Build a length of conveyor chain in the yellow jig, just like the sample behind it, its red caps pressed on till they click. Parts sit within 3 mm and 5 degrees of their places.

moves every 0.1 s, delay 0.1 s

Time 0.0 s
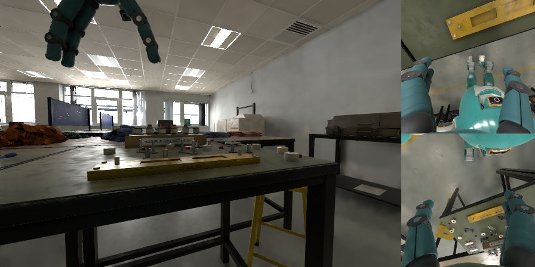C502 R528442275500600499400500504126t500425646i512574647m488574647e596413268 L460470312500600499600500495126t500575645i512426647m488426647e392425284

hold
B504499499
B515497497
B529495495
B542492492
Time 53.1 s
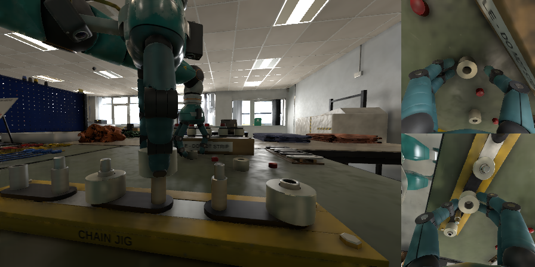C503 R485505290500600500469500595030t500476645i512522646m488523646e558432299 L492519368500600500582500557053t500538646i512467647m488467646e442455313

R500512500 L500501500t500498500i500502500
R500511500 Lt500492499i500505499m500505499
R500509500 Lt500498500i500502500m500501500
R500506500 Lt500494499i500505499m500505499
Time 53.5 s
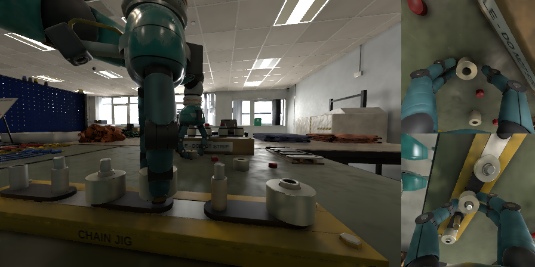C503 R485510290500600500469500595030t500476645i512522646m488523646e557434301 L492519368500600500582500557046t500533645i512470646m488470646e442456313

R500504500 Lt500501501i500497501m500498501
R500502500 Lt500501500
hold
hold
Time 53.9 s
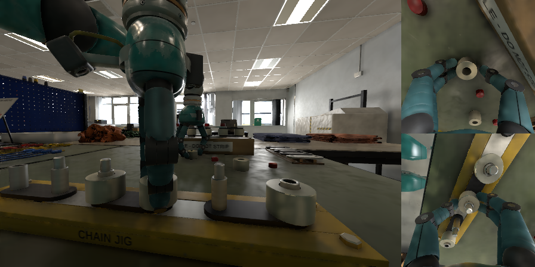C502 R485512290500600500469500595030t500476645i512522646m488523646e557435301 L492519368500600500582500557043t500531645i512470647m488470647e442456313

hold
Rm500492498
Rt500503501i500499501m500500502
Rt500484505i500515504m500519505
Rt500465505i500532506m500530505
R500501500t500454500i500539502m500541501
Rt500465496i500531498m500531497
Rt500479495i500524494m500522495
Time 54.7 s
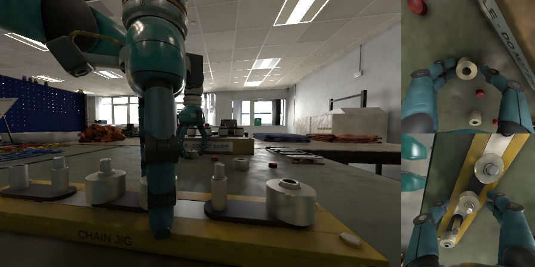C503 R485512290500600500469500595087t500446651i512550653m488550652e557435301 L492519368500600500582500557045t500532645i512469647m488470647e442456313

Rm500513496
Rt500497499
Rt500498499
R500498500t500503499i500497499m500497499 Lt500496501i500505500m500505500
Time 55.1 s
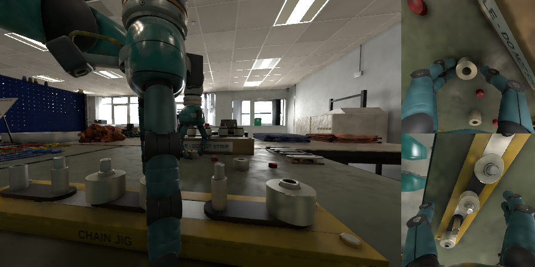C502 R485512290500600500469500595126t500426646i512572647m488573647e557435301 L492519368500600500582500557045t500532645i512469647m488470647e442456313

R502489503t500511500i500488500m500488500e504494497 Li500506500
R506479507500498500500t500512500e512488494 Lt500495500m500506500
R515471514500495500500t500511500i500489500m500489500 Lt500494500i500506500m500506500
R524468523500492499500i500496500m500496500 Lt500494500i500506500m500506500
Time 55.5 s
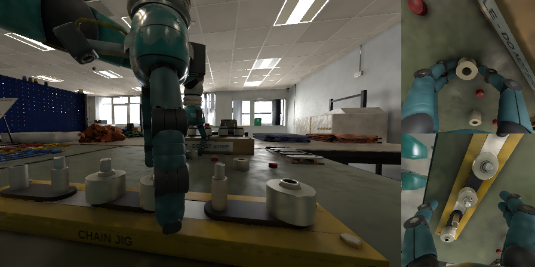C503 R486508291500600500468500595112t500435646i512563647m488564647e559433300 L492519368500600500582500557037t500528646i512474647m488474647e442456313

R534472534500488499500t500502500i500497500m500496500 Lt500494500i500506500m500506500
R542478542500485500500t500498500 Lt500496499i500503499m500503499
R545485545500484500500t500500499 Lt500492497i500506498m500506498
R545491544500484499500t500499500 Lt500487495i500510496m500510496
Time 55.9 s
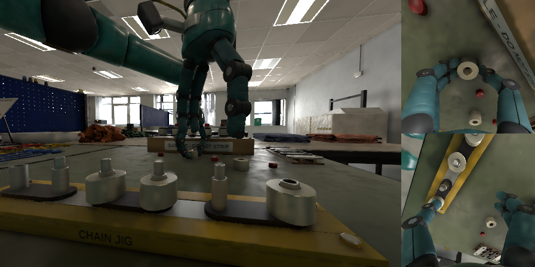C502 R500495305499600500452500588102t500440646i512558647m488558647e575433296 L492519368500600500582500557031t500525647i512477648m488477647e442456313

R544496544500484499500t500505500i500495500m500495500e530510492 Lt500486494i500511496m500511496
R545500545500483499500t500502500i500499500m500499500e525510493 L500499500t500485495i500512496
R545504545501483499500t500508501i500495501m500495501 L499495499m500511497
R545507544501484499500t500499500i500502500m500502500 L499492498t500486496
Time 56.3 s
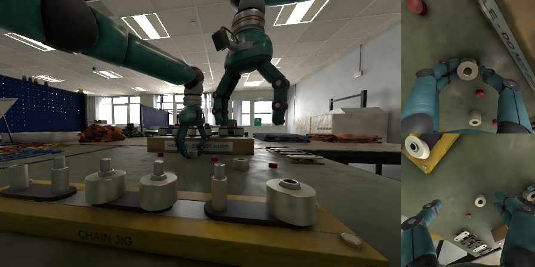C502 R520493324499600499432500574097t500442646i512556647m488555647e589438293 L492519368500600500582500557029t500524645i512478647m488478646e442456313

R545510544500484499500 L495489495500499500500
R544511544500483499500 L491488489
R544513544501483499500 L484487478500497500500
R544514544501483499500e500511504 L477488467500496500500
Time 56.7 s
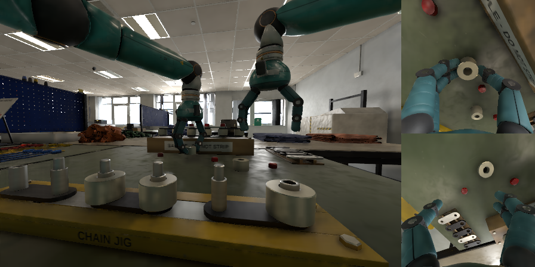C503 R540497343499600499416500555098t500442646i512557647m488557647e595445292 L490515366500600500582500557029t500524645i512478647m488478646e437452312

R544516544501484499500e496511506 L469487458500495499500
R543517544501484499500e491514509 L464488451499494500500
R539517540501485500500e487515512 L462488448499494500500
R534518535501487499500 L462489447499494500500
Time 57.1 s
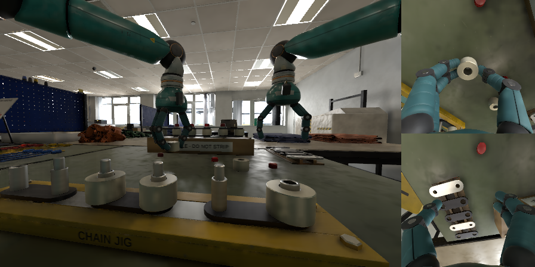C502 R560504362500600499406500533099t500441646i512557647m488557647e594451295 L477510349500600501577499563029t500524645i512478647m488478646e415444307

R526517527501490499500 L462490447499493500500
R518515520501492499500 L462491447499493500500e455489465
R510511512501495499500 L462492447499494500500
R505508506 L464494448498494500500
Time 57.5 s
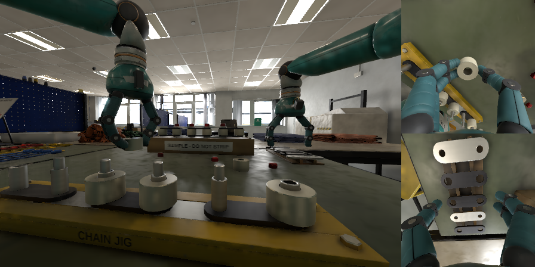C503 R573511374500600499402500518099t500441646i512557647m488557647e587457300 L460505326500600501571499571029t500524645i512478647m488478646e392439293

R502504503500499500500 L467496453498494500500
L470498459499495501500
L477500468499496501500
L484502477499497500500
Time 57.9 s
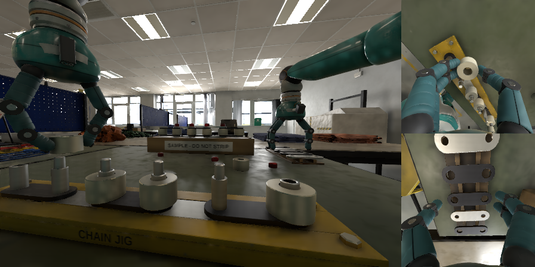C503 R574513375500600499401500516099t500441646i512557647m488557647e585459302 L445503306500600501565499576029t500524645i512478647m488478646e376439277

L490504486
L495504493499499500500
L498502497
L499501499
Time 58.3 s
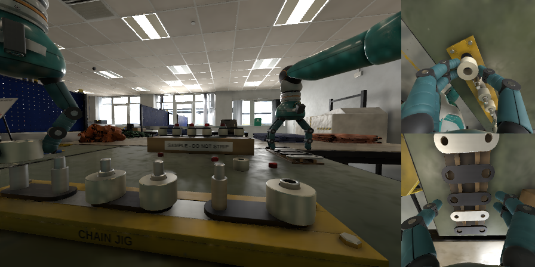C502 R574513375500600500401500516099t500441646i512557647m488557647e585459301 L440504299500600500562500578029t500524645i512478647m488478646e370441270

hold
hold
hold
R500502501 L500501500
R499504501 L499503500
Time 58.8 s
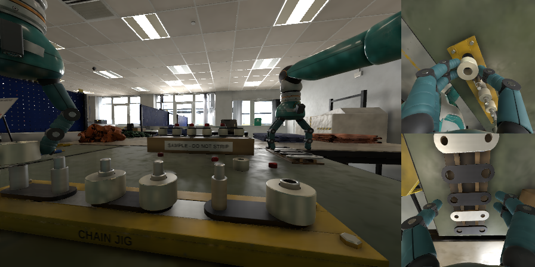C502 R574513375500600500401500516099t500441646i512557647m488557647e585459301 L440504299500600500562500578029t500524645i512478647m488478646e370441270

R499507501 L499504500
R499509500 L500505500
R500508500 L500507500
R500505500 L500509500
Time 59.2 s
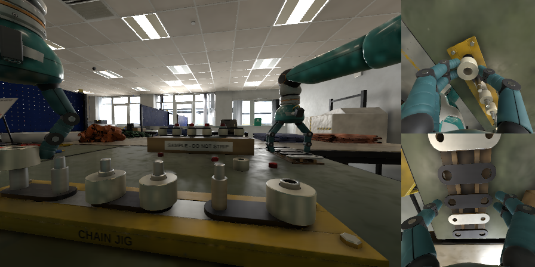C503 R574516376500600500401500516099t500441646i512557647m488557647e584460302 L440506299500600500562500578029t500524645i512478647m488478646e370442270

R500502500 L500511500
R500501500 L500511500
L500509500
L500508500e502498501
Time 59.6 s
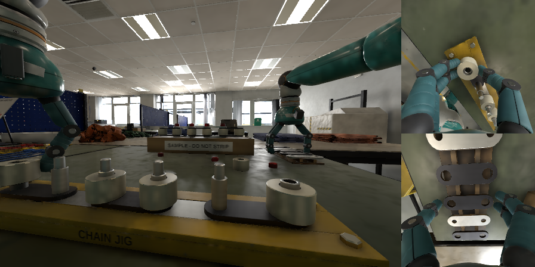C503 R574517376500600500401500516099t500441646i512557647m488557647e585461302 L439511299500600500562500578029t500524645i512478647m488478646e370443271

L500506500
L500503500
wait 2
Rt500506500i500493500m500493500 L500500500t500493498i500505499m500505499
Ri500491500m500491500 Lt500499500i500501500m500501500
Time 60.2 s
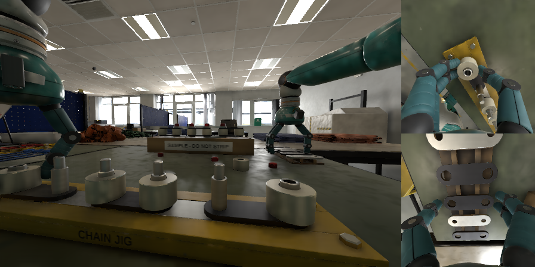C502 R574517376500600500401500516099t500441646i512557647m488557647e585461302 L439513299500600500562500578029t500524645i512478647m488478646e370443271

Ri500496500m500496500 L500499500t500501500i500498500m500498500
Ri500496500m500496500 L500498500t500503500i500497500m500497500
Rt500499500i500499500m500499500 L500495501t500503500i500496500m500496500
Rt500503500i500496500m500496500 L499491501t500506500i500494500m500494500
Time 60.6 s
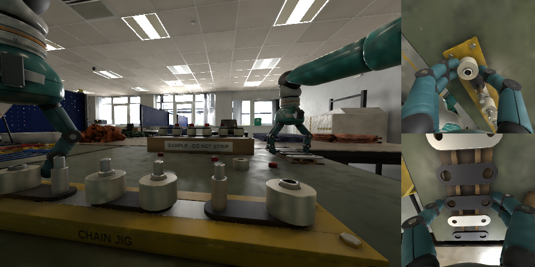C503 R574517376500600500401500516088t500446646i512551647m488551647e585461302 L439512299500600500562500578034t500526646i512476647m488476647e370442271

Rt500507500i500494500m500494500 L495487501t500504500
Rt500508500 L490484501
Rt500510500i500492500m500492500 L481483503500501500500
Ri500492500m500492500 L475484505500502500500
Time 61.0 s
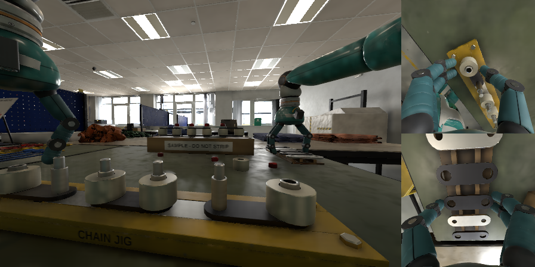C503 R574517376500600500401500516086t500447646i512550647m488550647e585461302 L437507300500600500562500578044t500531646i512470647m488470647e369442268

Ri500491500m500491500 L476485504
R500499500 L482487503500501501500
R500496500i500492500m500492500 L489490502
R499492499 L494493502
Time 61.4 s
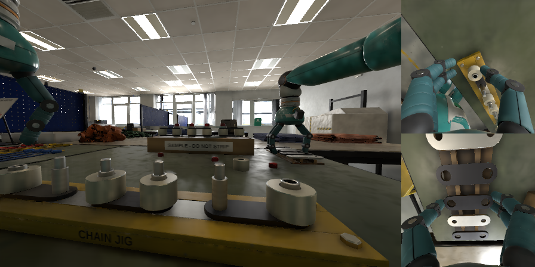C502 R574517376500600500401500516085t500447646i512549647m488549647e585461302 L428501302500600500564500577044t500531646i512470647m488470647e365444260

R495489495 L497496501
R489488490
R480487482
R471488474e518486489
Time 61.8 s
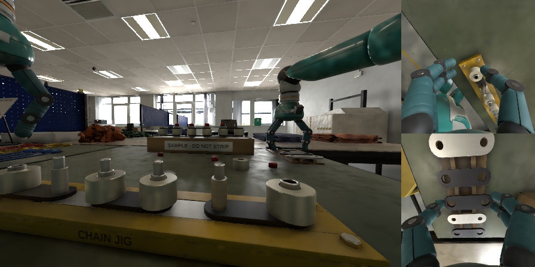C503 R571513373500600500401500516085t500447646i512549647m488549647e587459300 L426499302500600500564500577044t500531646i512470647m488470647e364444259

R461489465e518485488
R455489460500501501500e513485489
R453489458
R452490457
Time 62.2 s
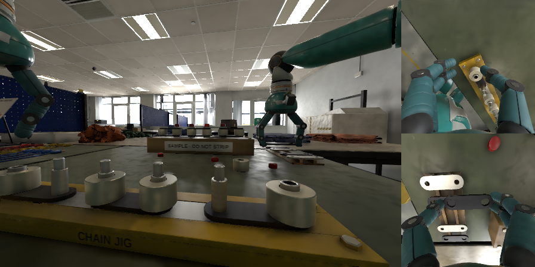C502 R555508360500600500401500516085t500447646i512549647m488549647e594453295 L426499302500600500564500577044t500531646i512470647m488470647e364444259

R451489457
R452490458500501501500
R452491457e486488504
R451491457e482486505
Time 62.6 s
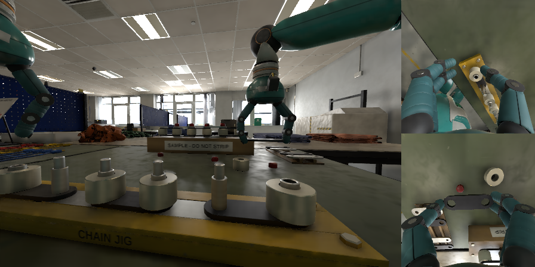C503 R535504341500600501402500517085t500447646i512549647m488549647e593448295 L426499302500600500564500577044t500531646i512470647m488470647e364444259

R452492457
R452492458
R453494458499501501500
R452495457e465489508
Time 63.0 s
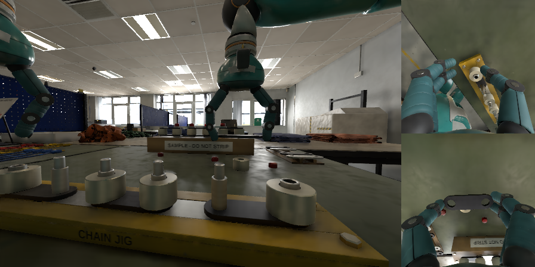C502 R513501323500600501402500518085t500447646i512549647m488549647e584443298 L426498302500600500564500577044t500531646i512470647m488470647e364444259

R452496458e461486506
R454497458
R458500462
R463503467
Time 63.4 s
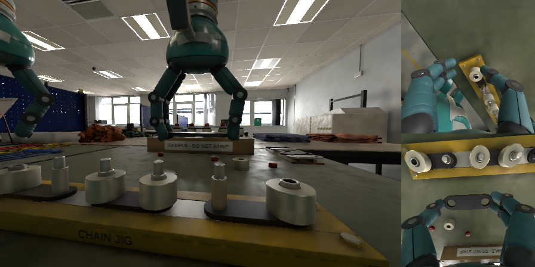C502 R492499305500600501402500519085t500447646i512549647m488549647e567438301 L426498302500600500564500577044t500531646i512470647m488470647e364444259

R472506474499501501500
R479507481
R487507489
R493506494500500500500
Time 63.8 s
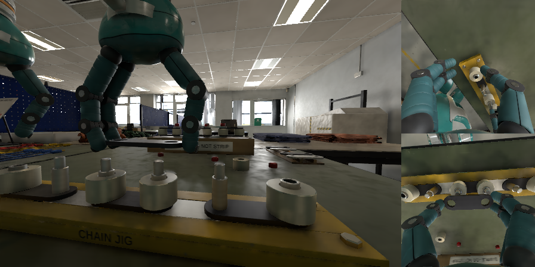C502 R479501293500600500402500520085t500447646i512549647m488549647e554437302 L426499302500600500564500577044t500531646i512470647m488470647e364444259

R498504498
hold
hold
hold
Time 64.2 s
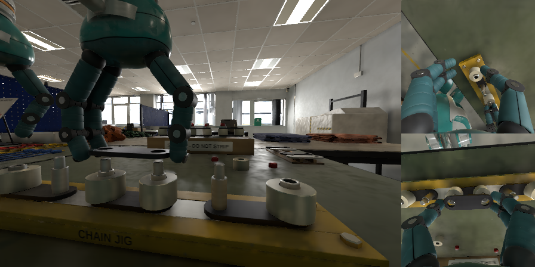C503 R478503292500600500402500520085t500447646i512549647m488549647e551438302 L426499302500600500564500577044t500531646i512470647m488470647e364444259

hold
R500501500
R500502500
R500503501500499500500
R500503501
R500504500
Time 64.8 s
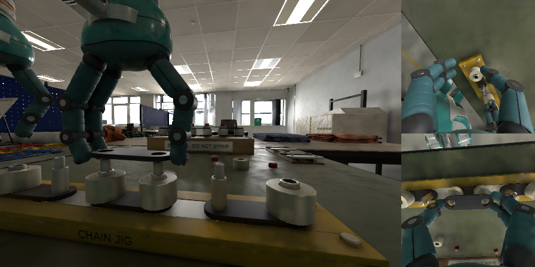C502 R478504292500600500402500519085t500447646i512549647m488549647e551438303 L426499302500600500564500577044t500531646i512470647m488470647e364444259

R500505499
R500505500
R500504500
R500504500
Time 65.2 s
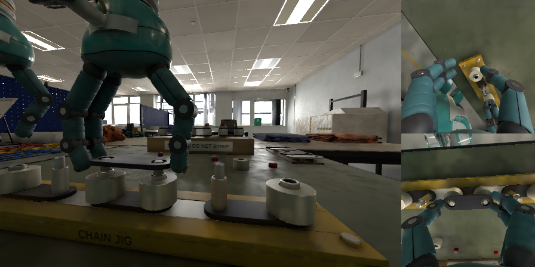C502 R478506292500600500402500519085t500447646i512549647m488549647e551440303 L426499302500600500564500577044t500531646i512470647m488470647e364444259

R500504500
R500504500
R500505500e499500500
R500504500e498498499
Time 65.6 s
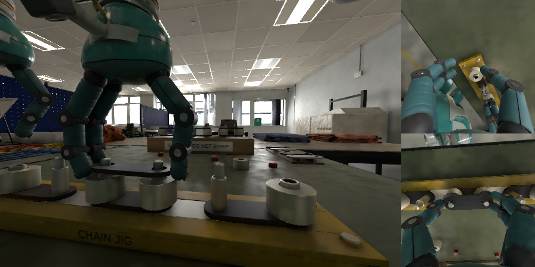C503 R478508292500600500402500519085t500447646i512549647m488549647e551441303 L426499302500600500564500577044t500531646i512470647m488470647e364444259

hold
hold
hold
Rt500505500i500496500m500497500
R500502500t500501500i500500501m500500501
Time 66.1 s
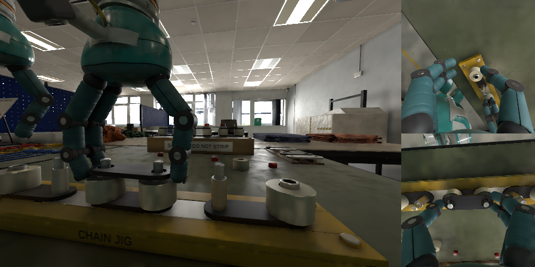C502 R477508292500600500402500519085t500446645i512548647m488548647e551440303 L426499302500600500564500577044t500531646i512470647m488470647e364444259

R500501500t500498500i500502500m500502500
Rt500497500i500503500m500503500
R500500500t500496500i500504500m500504500
R500499500t500494500i500508500m500508500
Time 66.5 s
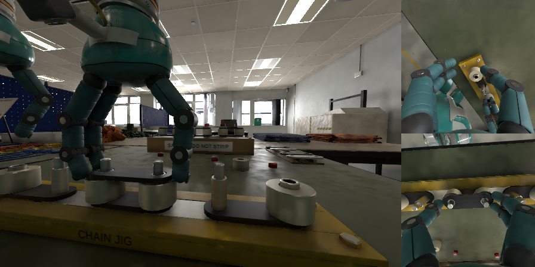C502 R477508292500600500402500519090t500444645i512551647m488551647e551440303 L426499302500600500564500577044t500531646i512470647m488470647e364444259

R500494500t500497500m500508500
R500489500t500499500i500504500m500505500
R501484500t500501500m500501500
R500482500t500501500
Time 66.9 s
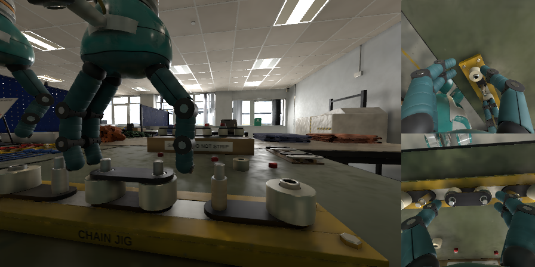C502 R477505292500600500402500519100t500441645i512557647m488558647e551439303 L426499302500600500564500577044t500531646i512470647m488470647e364444259

R500486500
R500492500
R500496500
hold
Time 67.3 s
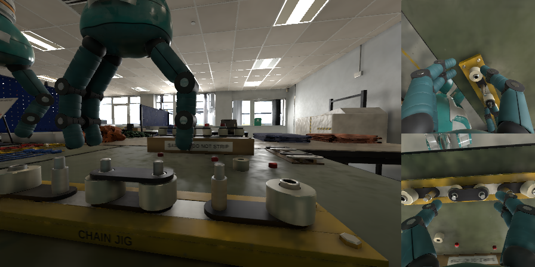C502 R478500292500600500402500519100t500441645i512557647m488558647e552436302 L426499302500600500564500577044t500531646i512470647m488470647e364444259

hold
hold
B499498496
B498492483
B495484466
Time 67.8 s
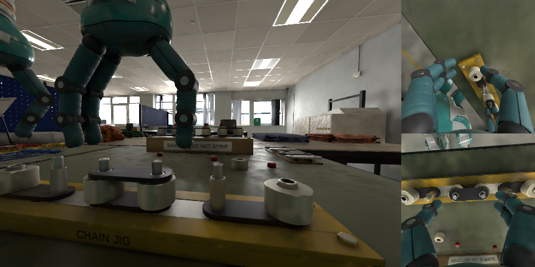C503 R478500292500600500402500519100t500441645i512557647m488558647e551436302 L426499302500600500564500577044t500531646i512470647m488470647e364444258

B492477452
L503499499 B491472444
L501499499500500500500 B491471442
B491474446
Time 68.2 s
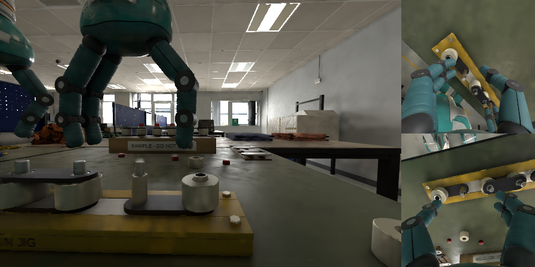C502 R478500292500600500402500519100t500441645i512557647m488558647e548436303 L426499302500600500564500577044t500531646i512470647m488470647e362444257

R499500500 B493480457
B496487472
hold
hold
